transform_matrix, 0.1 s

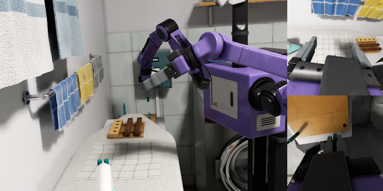R 214 -669 164, 1 0 -100, -37 -93 -1, 13. L 499 190 420, 72 -51 -47, -58 -82 0, 94. Base. Camera 852 1120 612, -32 -92 -23, -94 34 -7
right matrix: 0.929 -0.370 0.008 0.214 -0.370 -0.929 0.004 -0.669 0.006 -0.007 -1.000 0.164; gripper: 0.013
left matrix: 0.381 -0.576 0.724 0.499 -0.267 -0.818 -0.510 0.190 0.885 0.001 -0.465 0.420; gripper: 0.094
base: 0.000 0.000 0.000

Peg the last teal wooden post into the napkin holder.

right matrix: 0.919 -0.394 0.008 0.195 -0.394 -0.919 -0.005 -0.698 0.009 0.001 -1.000 0.133; gripper: 0.000
left matrix: 0.382 -0.575 0.724 0.500 -0.267 -0.818 -0.509 0.191 0.885 0.001 -0.466 0.420
